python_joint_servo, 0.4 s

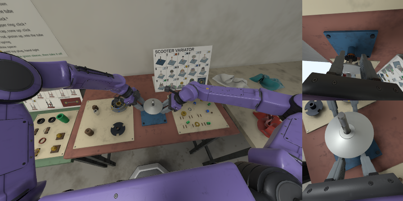R joints 105 65 62 122 91 49 -40, 454 -135 73, 15 55 -82, 96 -27 0, 40. L joints 128 4 27 92 30 -49 -92, 489 -14 77, -16 -55 -82, 96 -28 0, 41. Torso joints 702. Base. Head -9 53. Camera 124 -11 604, 60 -9 -80, -15 -99 0
right.servo_j([1.825, 1.136, 1.087, 2.125, 1.581, 0.858, -0.704])
right.gripper.move(0.040)
left.servo_j([2.228, 0.064, 0.471, 1.601, 0.532, -0.852, -1.603])
left.gripper.move(0.041)
torso.move(0.702)
base.move(0.000, 0.000, 0.000)
head.move(-0.150, 0.919)

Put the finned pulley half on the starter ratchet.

right.servo_j([1.765, 1.115, 1.056, 2.102, 1.555, 0.778, -0.690])
left.servo_j([2.151, 0.058, 0.468, 1.581, 0.511, -0.794, -1.652])
left.gripper.move(0.040)
